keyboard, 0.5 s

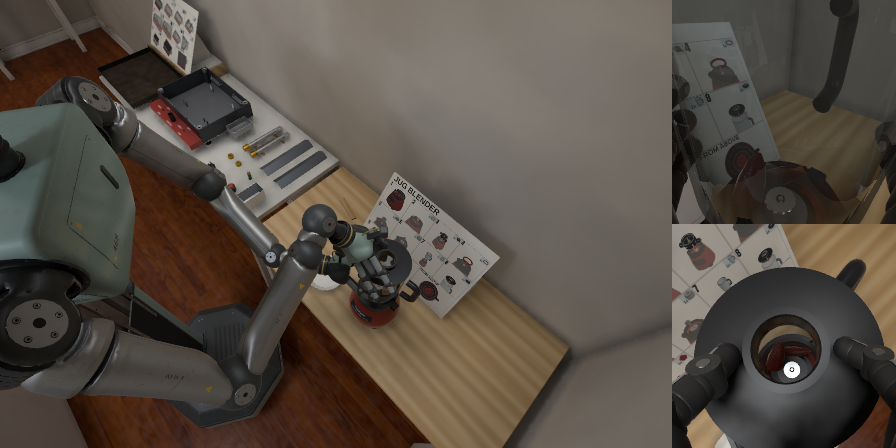R 124 784 395, 68 73 0, -1 1 -100, 61, tips 0 -38 145, 23 99 132, 0 40 146, -23 103 129. L 125 896 397, 98 0 -20, -20 1 -98, 119, tips 0 72 145, 23 -67 146, 0 -66 147, -23 -64 147. Base. Camera 1131, 0 84 54, 100 0 0

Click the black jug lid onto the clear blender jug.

R> a1 f3 thumb 0 -3 0 middle 0 -3 1 L> x15
